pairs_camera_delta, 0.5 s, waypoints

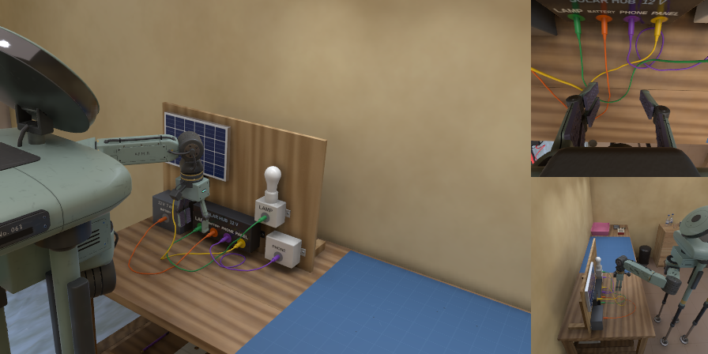R -210 137 1486, -1 90 43, 84 24 -49, 67. Base. Camera 809, 6 -93 -36

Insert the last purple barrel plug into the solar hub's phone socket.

position x=-68 y=-66 z=-47 rotation rx=-0.5 ry=+0.9 rz=+0.6 grip=+14 | base forward=+0 left=+0 turn_left=+0.0
